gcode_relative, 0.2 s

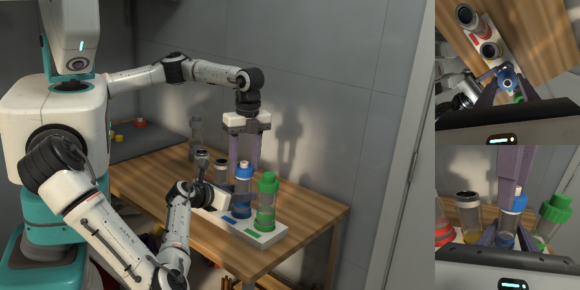R 523 57 947, 81 50 -30, 52 -85 1, 51. L 513 53 1030, 0 0 -100, 99 16 0, 56. Camera 187 -981 1547, 21 90 -38, 98 -22 4

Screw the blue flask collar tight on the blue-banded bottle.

T1 G91 G1 X0.0 Y0.0 Z0.0 A0.0 B0.0 C0.0 S38.5
T2 G91 G1 X-0.2 Y0.1 Z0.4 A0.0 B0.0 C-21.9 S43.7
